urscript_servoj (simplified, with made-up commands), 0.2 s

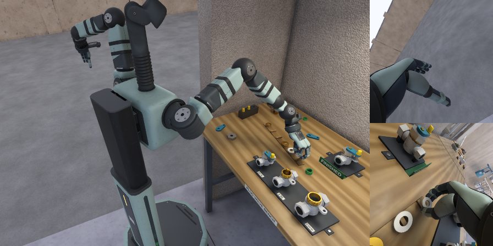R joints 118 3 -21 87 24 -31 79, 486 -471 44, 0 -1 -100, -25 -97 1, 23, tips 13 20 104, 20 56 105, 5 57 105, -8 34 51. L joints 167 10 -115 111 -43 -23 -7, 74 630 319, 0 3 -100, -31 -95 -2, 81, tips 13 10 103, 18 -89 104, 3 -89 105, -11 -90 102. Torso joints 718. Base. Camera -384 -748 810, 52 63 -58, 74 -67 -7
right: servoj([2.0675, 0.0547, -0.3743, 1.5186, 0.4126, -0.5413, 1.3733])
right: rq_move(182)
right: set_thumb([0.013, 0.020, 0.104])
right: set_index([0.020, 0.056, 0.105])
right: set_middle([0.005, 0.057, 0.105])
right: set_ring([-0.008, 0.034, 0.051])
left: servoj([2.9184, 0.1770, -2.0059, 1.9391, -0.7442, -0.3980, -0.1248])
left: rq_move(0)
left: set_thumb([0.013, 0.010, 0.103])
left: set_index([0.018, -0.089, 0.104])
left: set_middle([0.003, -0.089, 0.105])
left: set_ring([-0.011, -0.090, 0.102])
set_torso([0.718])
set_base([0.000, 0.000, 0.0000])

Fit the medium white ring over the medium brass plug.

right: servoj([2.0902, 0.0503, -0.3802, 1.5258, 0.4140, -0.5543, 1.3619])
right: rq_move(229)
right: set_thumb([0.013, 0.029, 0.102])
right: set_index([0.020, 0.052, 0.104])
right: set_middle([0.005, 0.053, 0.103])
right: set_ring([-0.008, 0.034, 0.049])
left: servoj([2.9175, 0.1764, -2.0053, 1.9395, -0.7440, -0.3981, -0.1242])
set_base([0.000, 0.000, -0.0001])
